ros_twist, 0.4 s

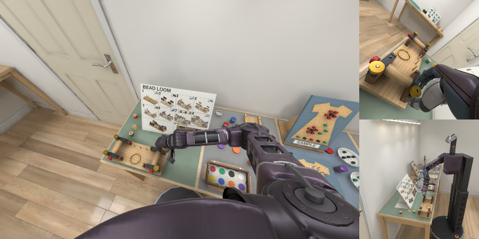R 364 41 90, 0 -1 -100, 53 85 -1, 28, tips 13 19 104, 20 59 105, 5 58 105, -9 36 47, -18 35 43. Base. Head -8 55. Camera 122 -13 698, 57 -8 -82, -14 -99 0

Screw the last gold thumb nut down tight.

twist: {linear: {x: 0.003, y: -0.003, z: 0.000}, angular: {x: -0.01, y: 0.01, z: 1.71}}
gripper: {position: 0.031}
thumb: {thumb_x: 0.002, thumb_y: 0.003, thumb_z: 0.000}
index: {index_x: 0.000, index_y: 0.000, index_z: 0.000}
middle: {middle_x: 0.000, middle_y: 0.000, middle_z: 0.000}
ring: {ring_x: 0.000, ring_y: -0.005, ring_z: 0.016}
little: {little_x: -0.001, little_y: -0.004, little_z: 0.010}
cmd_vel: {linear: {x: 0.000, y: 0.000}, angular: {z: 0.000}}
head: {pan: 0.00, tilt: 0.00}
